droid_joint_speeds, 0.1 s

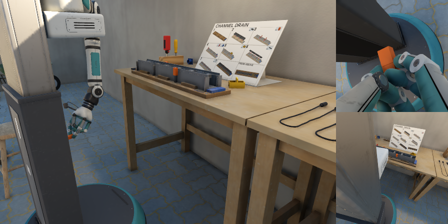R joints -50 95 99 52 32 -17, 83 192 610, -65 -13 -75, 74 15 -66, 18, tips 0 29 98, 14 -2 148, 6 -9 116, -6 -10 115, -18 -4 150. Torso joints 803. Base. Camera -262 -899 1100, 64 69 -34, 73 -68 -1

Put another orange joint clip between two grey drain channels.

[0.00, 0.11, -0.15, -0.05, 0.02, 0.06, 0.89, 0.000, 0.000, 0.000, 0.000, 0.000, 0.000, 0.000, 0.000, 0.000, 0.000, 0.000, 0.000, 0.000, 0.000, 0.000, 0.080, 0.000, 0.000, 0.00]
